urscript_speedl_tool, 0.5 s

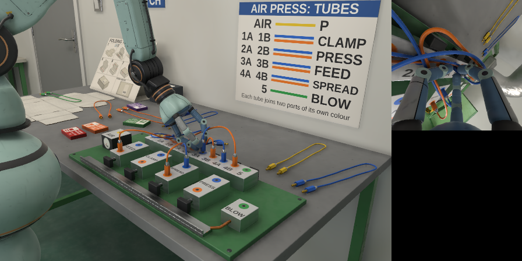R 10 344 859, 59 73 -35, 58 -69 -44, 10, tips 0 -17 146, 10 5 145, -10 6 145. Base. Camera 406, 0 34 94, 100 0 0

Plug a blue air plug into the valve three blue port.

speedl(in_tool([0.001, 0.008, -0.010, 0.03, -0.01, -0.01]), a=5)
rq_move(199)
set_thumb([0.000, -0.008, 0.001])
set_index([0.053, 0.028, 0.024])
set_middle([-0.044, 0.019, 0.017])
set_base([0.000, 0.000, 0.000])
